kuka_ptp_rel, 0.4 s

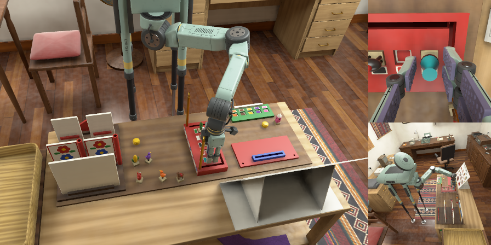R joints -65 100 96 95 80 83 -123, 739 156 810, 0 0 -100, 100 5 0, 34. Torso joints 611. Base. Camera 1439 -100 1782, -66 14 -74, 15 99 5

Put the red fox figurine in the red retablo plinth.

PTP_REL {A1 -1.13, A2 4.76, A3 -6.29, A4 2.15, A5 -5.64, A6 5.07, A7 6.98}
